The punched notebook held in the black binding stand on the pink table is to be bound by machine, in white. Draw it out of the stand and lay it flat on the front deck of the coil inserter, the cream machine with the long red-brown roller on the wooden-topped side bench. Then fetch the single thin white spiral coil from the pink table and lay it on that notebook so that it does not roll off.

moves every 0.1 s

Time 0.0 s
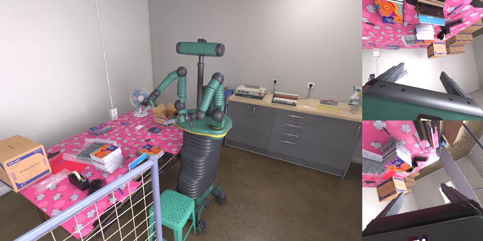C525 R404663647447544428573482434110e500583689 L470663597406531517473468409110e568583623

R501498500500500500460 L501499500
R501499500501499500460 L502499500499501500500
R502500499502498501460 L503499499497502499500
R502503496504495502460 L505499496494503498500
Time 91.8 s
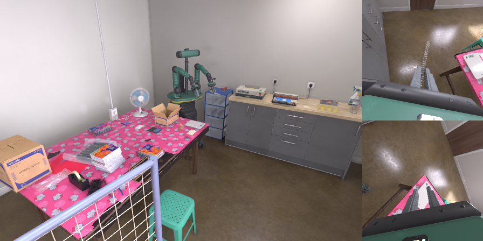C525 R557702881534579449544439435026e478625966 L620703929531582451415501447011e561625999

B563516529
B561515528
B558514527
B554514526
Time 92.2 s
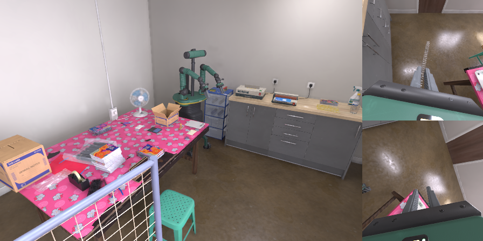C525 R590702868539579453550439439026e503625945 L648703921535582454420500440011e581625999

B550513523
B547511521
B542510519
B537509517
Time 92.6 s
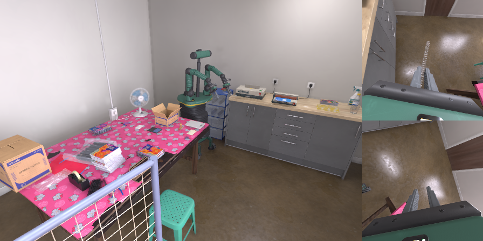C525 R616702860542579455554439442026e524625931 L671703917538582457425500434011e597625999

B532508515
B527506513
B521505510
B515504507
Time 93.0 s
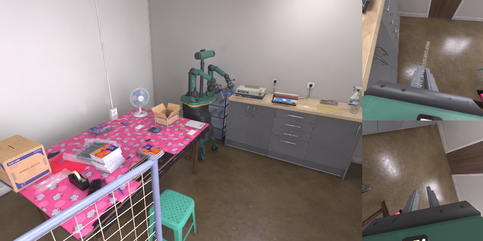C525 R632702856543579457556439444026e537625924 L684703915540582458427500431011e607625999

B510502504
hold
B504500501
B510499502
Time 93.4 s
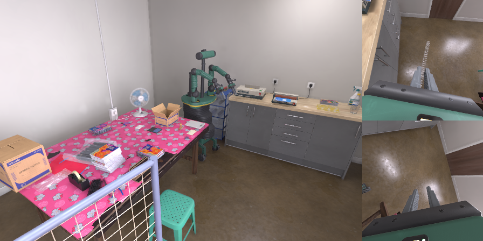C525 R635702855544579457557439445026e540625922 L686703915540582459428500431011e609625999

B518499504
B526498505
B533497507
B540497508
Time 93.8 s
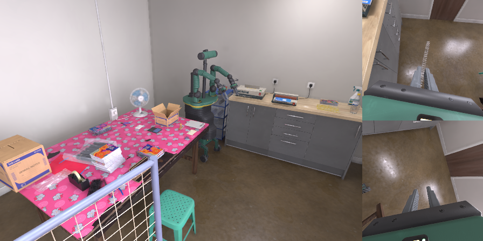C525 R644702849545579458558439446026e548625913 L695703909541582459429500430011e616625992

B546497509
B552496511
B557495512
B561495513
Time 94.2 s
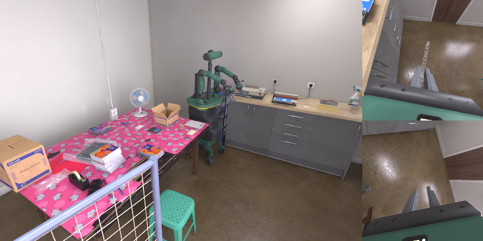C525 R664702835546579459559439448026e566625897 L712703897542582461431500427011e631625977

B564496513
B567496513
B569495514
B570495515
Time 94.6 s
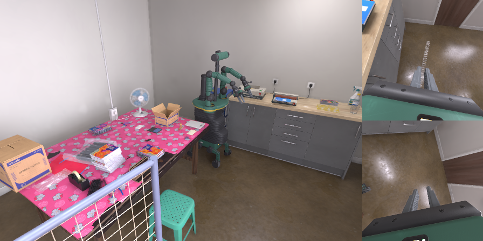C525 R690702818548579461561439450026e590625875 L736703882544582462434501425011e651625959

B570495515
B568495514
B566495513
B564495513
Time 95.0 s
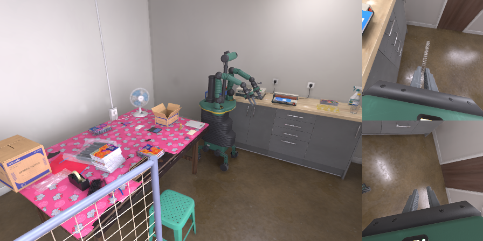C525 R718702801549579464564439453026e615625855 L761703867545582465438501422011e673625941

B561496513
B556496512
B551496510
B545496509
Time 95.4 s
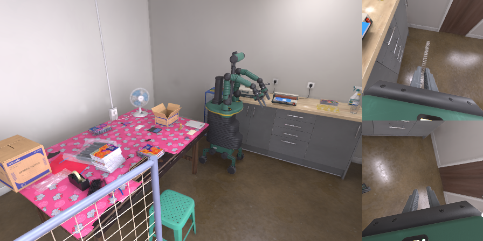C525 R742702789550579466565439455026e637625839 L783703856546582466441501420011e692625927

B539497508
B532498507
B524498505
B517498503
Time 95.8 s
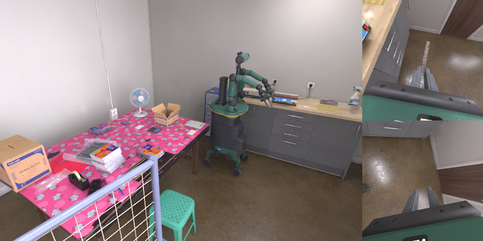C525 R756702782551579467566439457026e650625830 L796703850547582467442501418011e703625919

B509499502
hold
hold
hold
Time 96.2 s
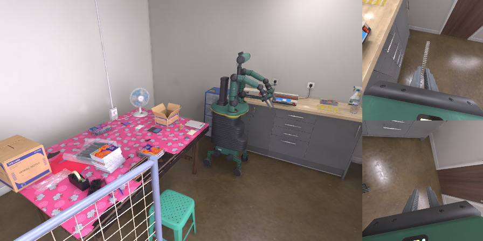C525 R758702781551579467566439457026e652625828 L797703850547582467443501418011e705625917

hold
hold
hold
hold
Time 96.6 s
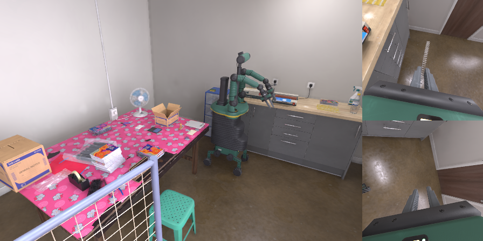C525 R758702781551579467566439457026e652625828 L797703850547582467443501418011e705625917

L502499505500499500500
L508499510500497500500
L516500518500495500500
L523501526500493500500
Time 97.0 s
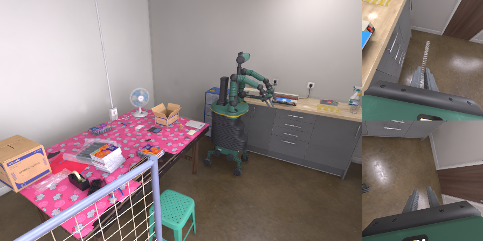C525 R758702781551579467566439457026e652625828 L801703854548582469446501416011e706625917

L529502534500491500500
L533501539500490500500
L535502541500489501500
L536502541500489501500
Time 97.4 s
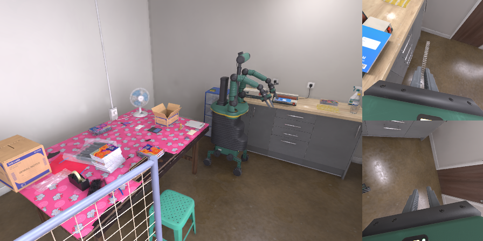C525 R758702781551579467566439457026e652625828 L814704869551582476458500409011e711625915

L535502541500489500500
L535502541500489500500
L535502541501488500500
L535502541501488500500
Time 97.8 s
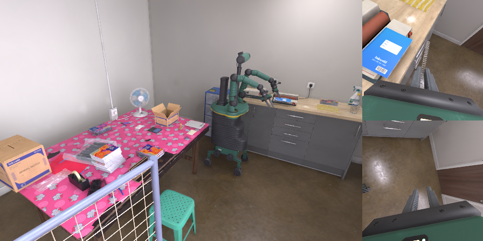C525 R758702781552579467566439457026e652625828 L830706886553583485473500404011e720626911

L535502541500489500500
L535502541500489500500
L534501541500489500500
L533502539500489500500
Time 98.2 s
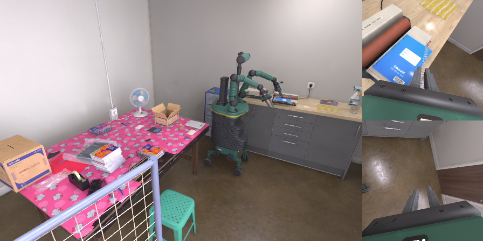C525 R758702781551579467566439457026e652625828 L845708903554584493489499401011e732629909

L532504537501490499500
L528507532501491499500
L520511524500493499500
L513515516500495499500
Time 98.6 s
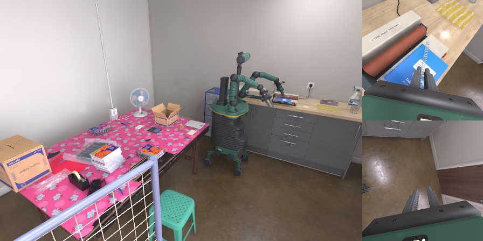C525 R758702781551579467566439457026e652625828 L857711917554584501502500400011e744634908

L506518508
L501518502
L498514500
L498509499500500500500
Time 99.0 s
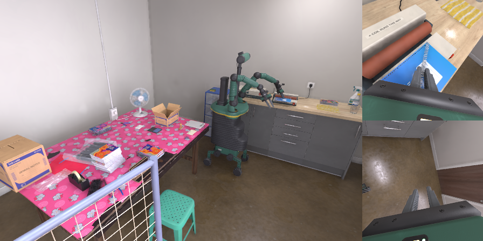C525 R758702781551579467566439457026e652625828 L859719919555584502504500400011e748636909

L498505499
L499502499
hold
hold
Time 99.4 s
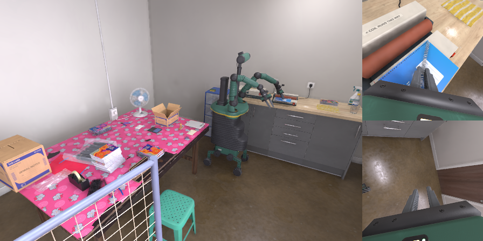C525 R758702781551579467566439457026e652625828 L859721919554584502504500400011e749636908

L498498500
hold
L499498500500500500521
hold
hold
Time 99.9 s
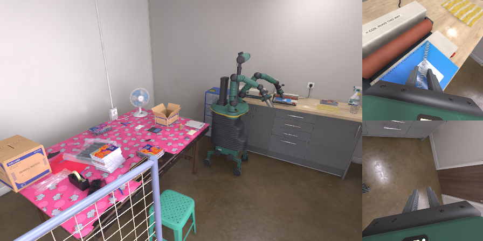C525 R758702781551579467566439457026e652625828 L859721919554584502504500400032e749636908

hold
hold
L498495500
L498491500
L498485499
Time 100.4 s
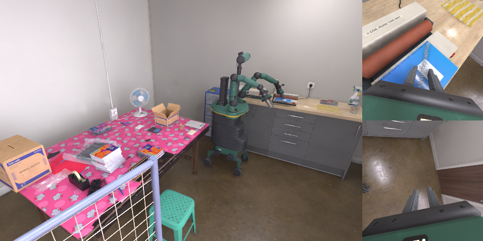C525 R758702781551579467566439457026e652625828 L859720919554584502504500400032e748636909

L498479498
L496473495
L493469491500500500540
L489468484500500500540
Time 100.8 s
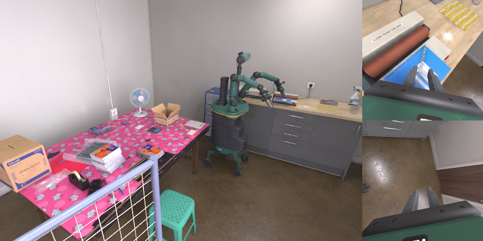C525 R758702781551579467566439457026e652625828 L857710917554584502504500400039e744634908

L485469477500500500540
L482470470500500500527
L480471468
L481475471
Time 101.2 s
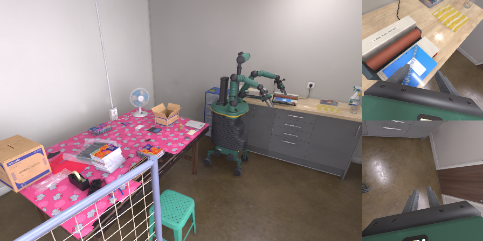C525 R758702781551579467566439457026e652625828 L851698906554584502504500400080e736630906

L484479476
L489485483500500500500
L493490489
L496495495
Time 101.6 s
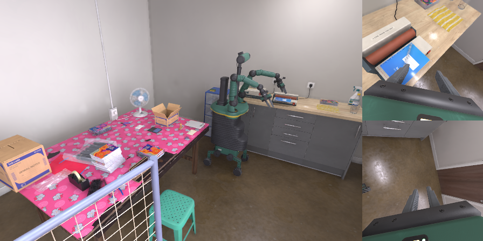C525 R758702781551579467566439457026e652625828 L846692898555584502504500400080e731629906

hold
hold
hold
hold
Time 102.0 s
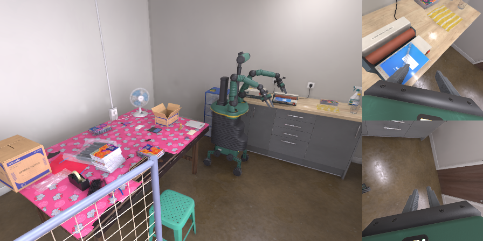C525 R758702781551579467566439457026e652625828 L846691897554584502504500400080e731629906

hold
hold
hold
hold
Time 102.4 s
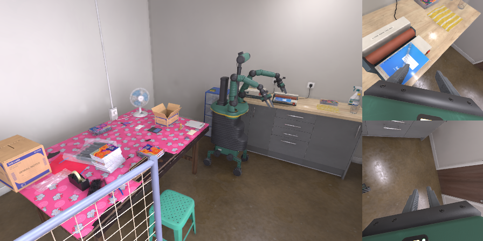C525 R758702781551579467566439457026e652625828 L846691897554584502504500400080e731629906

done
